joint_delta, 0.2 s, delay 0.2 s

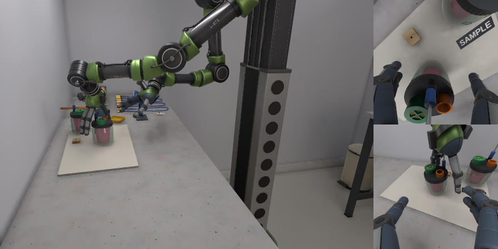R joints -12 -16 110 61 -60 39, 500 -21 973, 79 35 -50, 40 -92 0, 110, tips 0 -64 146, 12 63 147, -12 62 147. L joints -16 42 43 37 -101 67, 628 -3 922, 0 0 -100, -66 -75 0, 126, tips 0 75 145, 12 -74 146, -12 -74 146. Torso joints 727. Base. Camera 583 1108 1312, -28 -90 -33, -96 28 3

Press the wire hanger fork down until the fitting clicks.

R502505495500498501501t500500500i500501500m500500500 L501518426495542468500t500500500i500500500m500500500 T499 B500500500
